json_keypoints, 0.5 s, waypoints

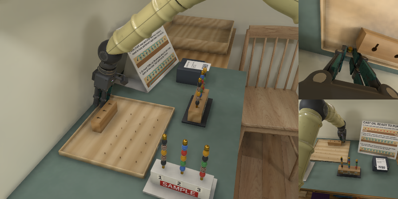R 997 -197 834, 26 3 -96, -10 100 0, 20. Base. Camera 454 513 1443, 35 -75 -57, -91 -42 0
{"arm": {"points": [965.4, -199.9, 949.8, 999.0, -216.7, 834.1, 995.2, -176.9, 834.1]}, "base": [0.0, 0.0, 0.000]}

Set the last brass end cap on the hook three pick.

{"arm": {"points": [965.5, -199.2, 949.4, 998.0, -206.0, 833.7, 996.1, -186.1, 833.7]}, "base": [0.0, 0.1, 0.000]}
